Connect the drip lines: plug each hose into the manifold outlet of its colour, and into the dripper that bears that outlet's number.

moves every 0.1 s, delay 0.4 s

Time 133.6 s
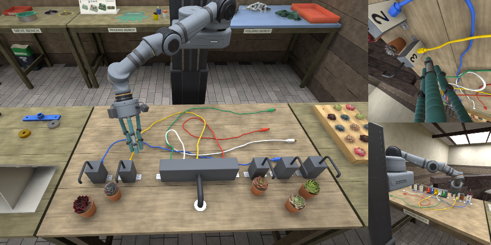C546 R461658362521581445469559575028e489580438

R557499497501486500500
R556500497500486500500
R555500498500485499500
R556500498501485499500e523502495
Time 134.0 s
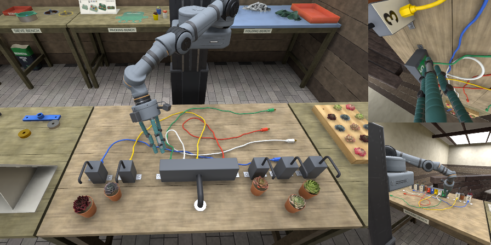C546 R485658362533581452453558566028e499579438

R556500497501486500500e526508496
R556500497500486500500e525509495
R556499498500485500500e525504494
R555501498500485500500
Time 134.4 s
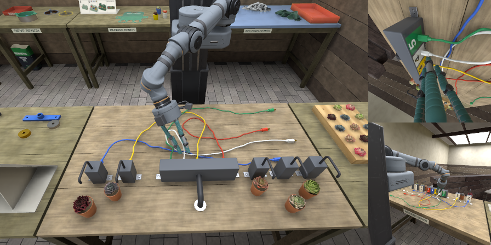C546 R510658362542581460440558555028e510579437

R555500497500486499500
R556500498501486499500
R555499498500486500500
R555500498500486500500
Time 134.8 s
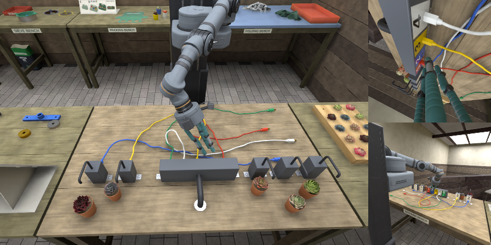C546 R534658362549582470429557541028e521581435

R555500498500485500500
R554502497500486500500
R554504497500486500500
R550507497500488500500
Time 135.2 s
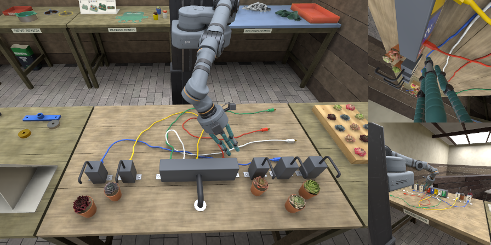C546 R559658362555582482422557525028e532581430

R544509497500491499500
R535512498
R526514498499498500500
R517512499
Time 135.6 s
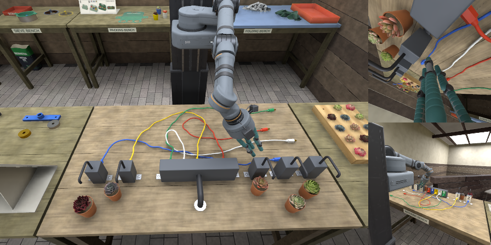C546 R582659362556582494418557509028e544581422

R510510499
R504506499
hold
R500500500
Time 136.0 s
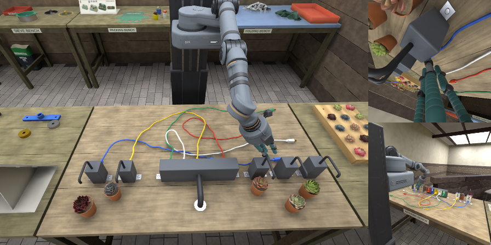C546 R594665362557582497418557504028e550585420

hold
hold
hold
R503504499500495501500
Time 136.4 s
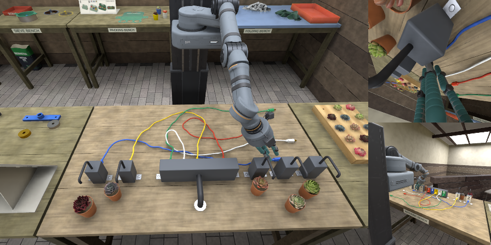C546 R595667362557582497418557504028e550586420

R507509499500490503500
R508512498500488505500
R508512499500487505500e502508480
R508511501500491503500
R513514499
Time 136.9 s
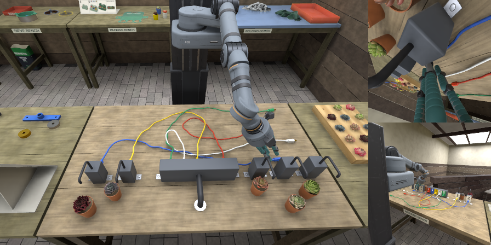C546 R596668362556583499417556500028e551587416

R515516499
R507512500
hold
R501502504
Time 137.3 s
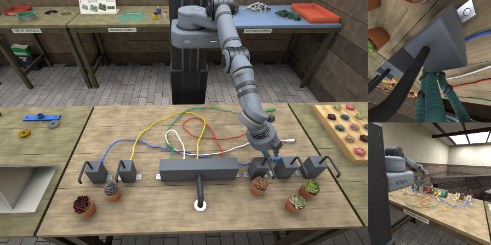C546 R598671362551586504415551488027e552590412

hold
hold
R501502501500500499472
hold
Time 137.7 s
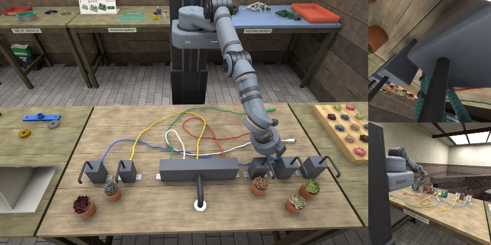C546 R601675362550586507415551487028e552590410

hold
hold
hold
hold
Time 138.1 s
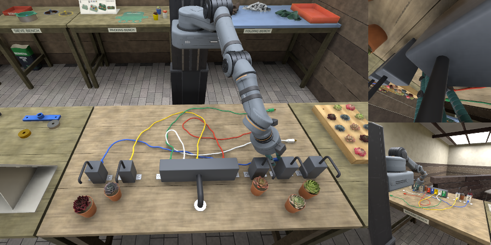C546 R601675362550586507415551487027e552590410

hold
hold
R499503500
hold
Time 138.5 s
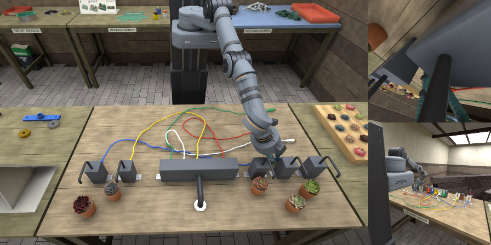C546 R602675362551586507415552487016e552590410

hold
hold
R499504500
hold
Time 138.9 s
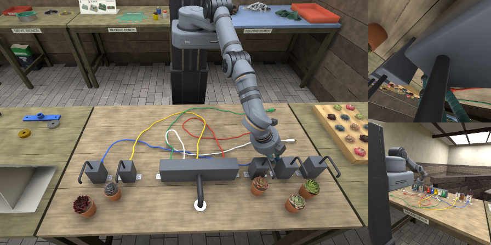C546 R601675362552585507416552487014e552591410

hold
R499496500
R498488500
R500476500
R500466501
R499457500
R499452500
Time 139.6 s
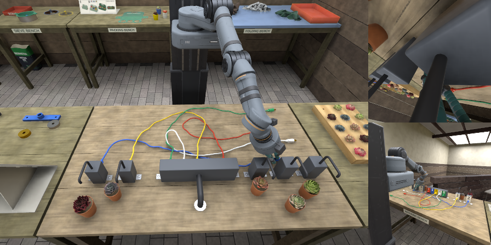C546 R601673362551586507415552488013e552589411

R499450500
R499451501e502470503
R499457501
R500465501
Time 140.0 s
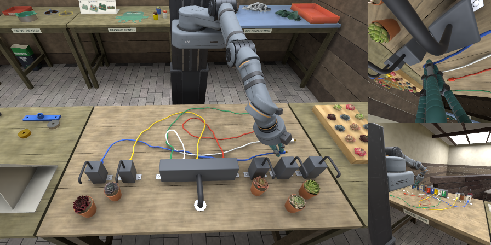C546 R600655362551586506415551488013e554578413

R500474499
R500483500
R500491500
hold
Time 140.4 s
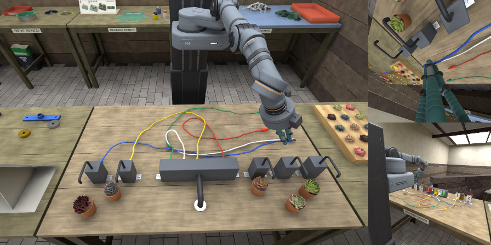C546 R600637362551586507415551487013e555566415

hold
hold
hold
hold
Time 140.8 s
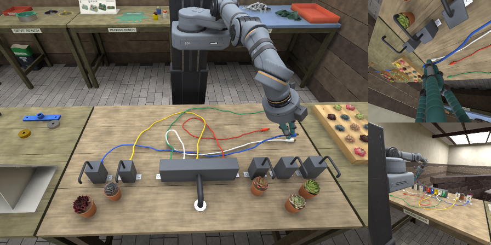C546 R600632362551586507415551488013e555562415

R501500500
hold
hold
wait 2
R500500499
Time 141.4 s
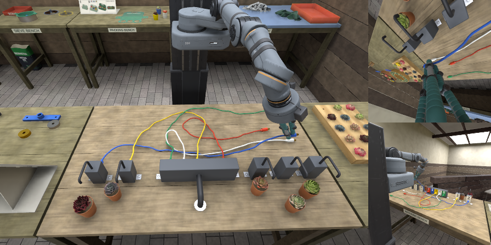C546 R600632362551586507415552488013e555563415

R500500497500501500500
R500500495500502500500
R500500493500502500500e498495495
R500501490500503500500
R499501488500504500500
R498501488500504500500
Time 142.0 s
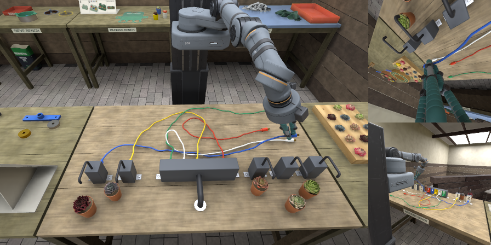C546 R600632361551586507415551489013e555563414

R498500486500504499500
R497501485499505499500
R494501485499505499500
R493501486500505500500
